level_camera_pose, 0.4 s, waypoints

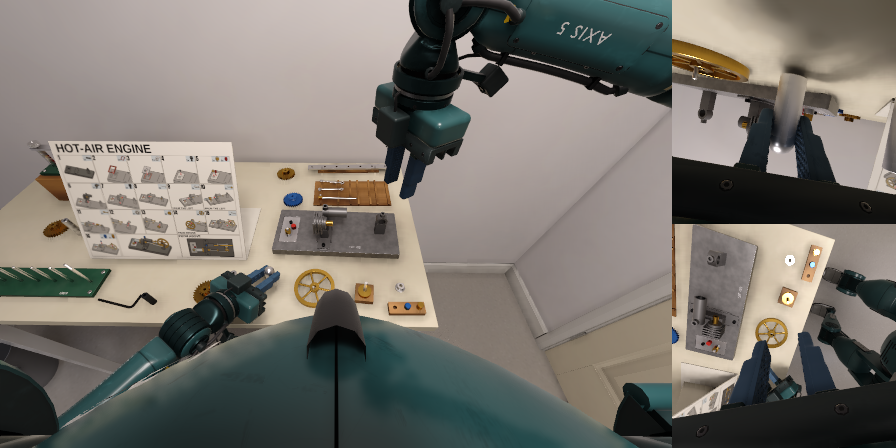R 94 249 288, -1 100 -1, 47 -1 -88, 28. L -157 541 298, 46 44 77, -86 0 52, 22. Base. Head 0 50. Camera 592, 0 77 64, 100 0 0
R523562322499600499547499412028 L461635324546544577414500552022 B500500500 E500500

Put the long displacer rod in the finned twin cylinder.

L460625327546546576413506548000
